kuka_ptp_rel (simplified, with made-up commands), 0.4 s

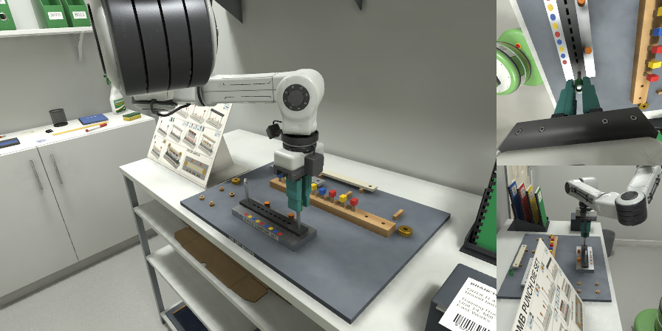R joints -73 75 103 134 -70 -92 29, 597 33 111, 0 2 -100, 100 -1 0, 16. Torso joints 485. Base. Camera 169 -333 443, 58 71 -40, 75 -66 -7

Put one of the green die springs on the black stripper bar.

PTP_REL {A1 -1.42, A2 -1.23, A3 2.11, A4 -0.96, A5 1.88, A6 1.94, A7 1.75}
GRIP(0.0)
